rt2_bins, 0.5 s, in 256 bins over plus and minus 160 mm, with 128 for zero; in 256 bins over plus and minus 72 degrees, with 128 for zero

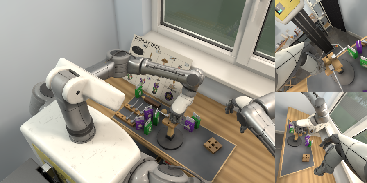R 568 -243 352, 0 0 -100, 64 77 0, 81, tips 11 2 134, 26 100 135, 7 100 135, -11 44 71. L 537 1 195, 1 -3 -100, 100 -3 1, 2, tips 16 -38 134, 17 -63 135, 7 -48 68, -11 -47 60. Base. Camera -141 -380 1192, 51 47 -72, 63 -77 -5

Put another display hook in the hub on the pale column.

0 128 128 128 128 128 128 54 128 128 128 128 128 128 128 128 128 128 128 128 128 128 129 128 128 128 247 129 139 131 126 117 131 128 128 128 128 128 128 128 128 128
